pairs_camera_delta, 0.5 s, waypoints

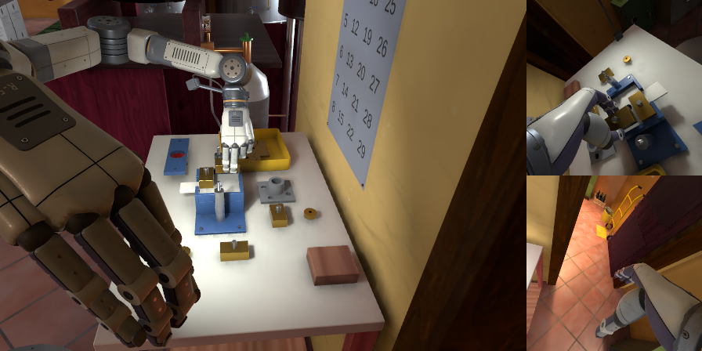R -107 64 258, -3 83 56, 92 24 -30, 96, tips 15 -12 123, 21 106 124, 4 106 125, -13 107 122, -28 104 102. L -85 -35 932, -8 74 66, -10 -67 74, 30, tips 15 -25 124, 23 -69 126, 7 -69 125, -10 -43 56, -22 -42 51. Base. Camera 598, 3 -83 -56

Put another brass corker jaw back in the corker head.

R: position x=-1 y=+0 z=+0 | L: position x=-6 y=+9 z=+5 grip=-15 thumb thumb_x=+4 thumb_y=-35 thumb_z=-14 index index_x=-2 index_y=+20 index_z=-6 middle middle_x=-1 middle_y=+17 middle_z=-7 ring ring_x=-1 ring_y=+0 ring_z=+0 little little_x=+0 little_y=+0 little_z=+0 | base forward=+0 left=+0 turn_left=+0.0
